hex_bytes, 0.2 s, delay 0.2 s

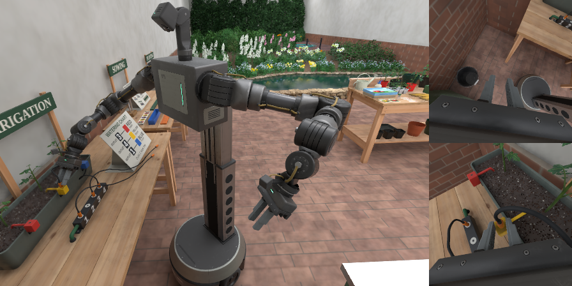R -773 666 850, -23 69 -69, -95 0 32, 24. L 101 500 439, -56 82 -14, -23 0 97, 24. Base. Camera 831, -1 48 88, 100 3 0

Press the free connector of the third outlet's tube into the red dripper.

800800800800800800C8C800800800800800800C80800800800
